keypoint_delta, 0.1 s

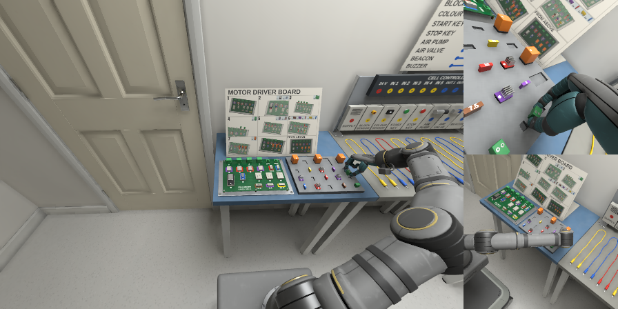R 471 517 470, -16 99 0, -34 -6 94, 4, tips 10 27 104, 13 51 106, 5 37 57. Base. Camera 550, 0 67 74, 100 0 0

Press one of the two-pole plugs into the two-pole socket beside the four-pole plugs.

R500501500502501495499500504t500498500i500501500m500500500 B500500500
